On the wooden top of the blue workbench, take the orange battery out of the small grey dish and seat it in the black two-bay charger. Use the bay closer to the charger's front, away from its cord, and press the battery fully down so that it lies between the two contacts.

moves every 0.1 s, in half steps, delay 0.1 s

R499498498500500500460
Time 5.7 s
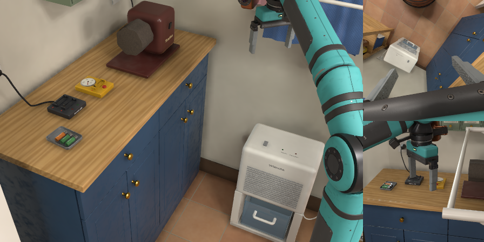C538 R572644525500600500405500468110

R488502496500502500460
R469508493500504500460
R438518491500506500460
R409526488500510500460
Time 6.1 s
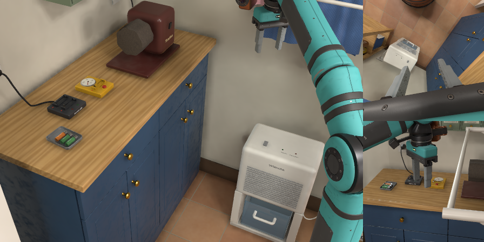C538 R570645525500600500405500469047

R380534486500514500500
R360542486500516500500
R349546484501520502500
R344548482501522502500
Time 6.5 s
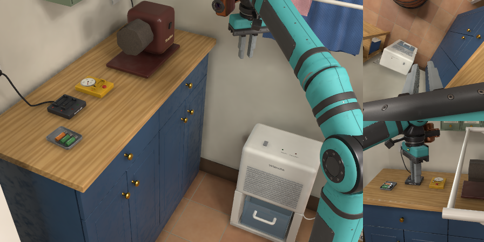C538 R551651523501600500403501476017

R342548483501524502500
R340548483501526502500
R340550483501526502500
R340548483501528502500
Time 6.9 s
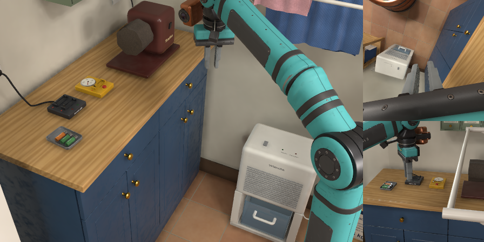C538 R526659521501600500401501489017

R340548483501528502500
R340548483499528503500
R340550483499528503500
R342550483499530503500
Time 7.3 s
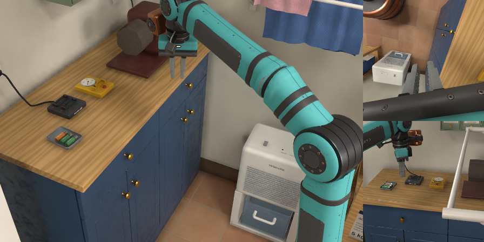C538 R500667518501600500400501504017

R342550483501530502500
R342548483501530502500
R342548484501528502500
R342548484499528503500
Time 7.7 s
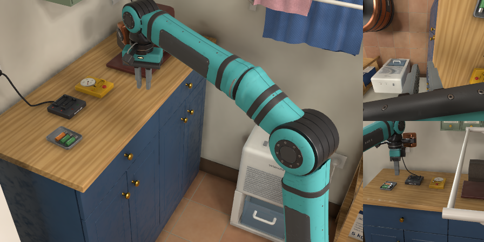C538 R475675515501600500402501521017

R342548484499526503500
R342548484499526503500
R344550484500526500500
R344554484500524500500
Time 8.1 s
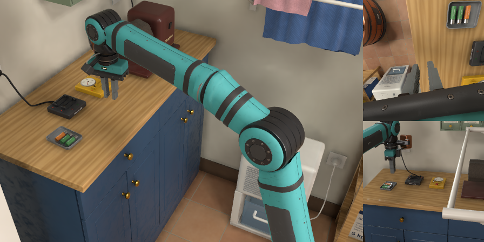C538 R449683513500600500406500535017

R346558483500522500500
R349564484501520502500
R362568485501518502500
R383568487499516503500
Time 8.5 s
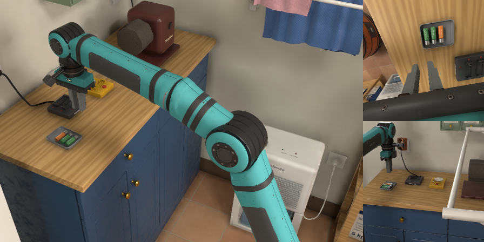C538 R424693511501600500411501546017

R409564489
R434554492
R458542493
R474528495
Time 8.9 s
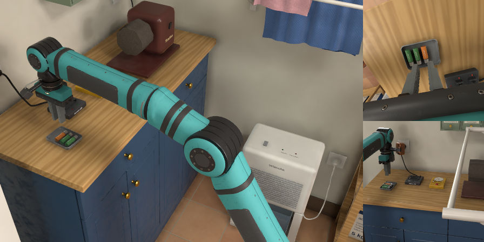C538 R409704509500600500414500551017

R488516498
R496508500
hold
hold
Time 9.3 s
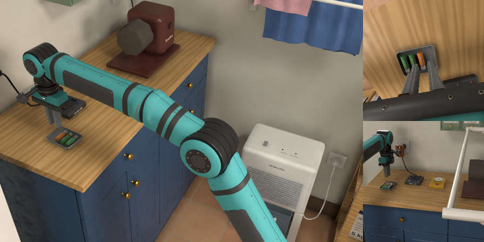C538 R406707509500600500414500551017

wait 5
R504494498
R506494498
hold
hold
hold
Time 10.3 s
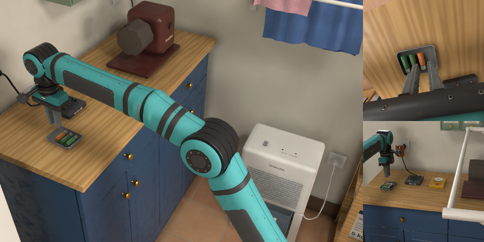C538 R407707509500600500414500551017

hold
R504504500
R508514503
R511526506502502499500
R513532505
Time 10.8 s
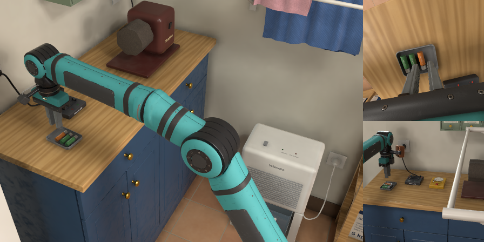C538 R407709509500600500414500551017

R510534504
R508532503
R505526502
R504522500
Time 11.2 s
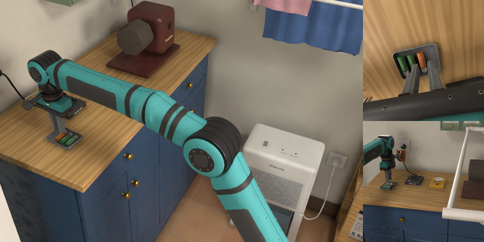C538 R408714510500600500415500552017

R504518498
R504514498
R502512499
R502510499
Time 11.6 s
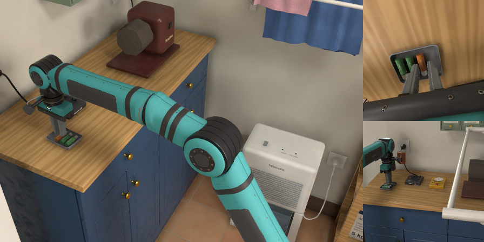C538 R409718510500600500415500552017

R502510499
hold
R504506498
hold
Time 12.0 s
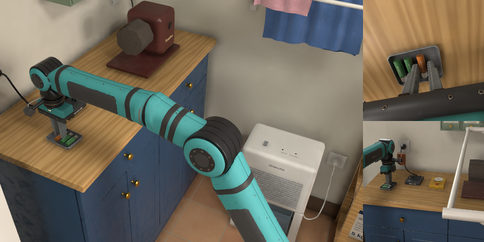C538 R409720510500600500415500552017

hold
hold
hold
hold
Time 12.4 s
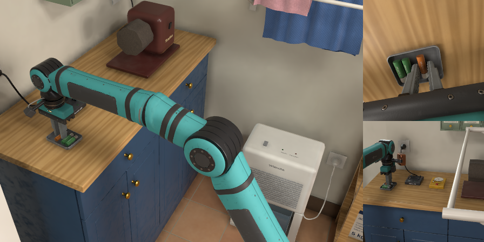C538 R409720510500600500415500552017

hold
hold
R501496497500500500483
hold
